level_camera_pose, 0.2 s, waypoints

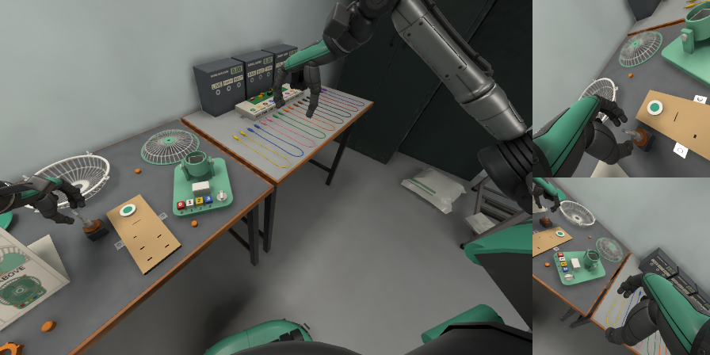R 71 203 422, 0 100 1, -80 0 60, 62, tips 15 8 125, 24 85 126, 7 86 126, -10 40 66, -21 39 59. L -468 414 265, 0 100 -1, 28 -1 -96, 32, tips 15 -23 124, 24 -70 126, 6 -71 125, -10 -40 66, -21 -39 59. Base. Camera 531, 2 72 69, 100 -3 0
R518551356500600501420500560062t500500500i500500500m500500500r500500500l500500500 L383603316500600499528499404032t500500500i500500500m500500500r500500500l500500500 B500500500

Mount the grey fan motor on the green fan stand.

Ri500501500 L383611316500600500528500404032r500501499l500500499
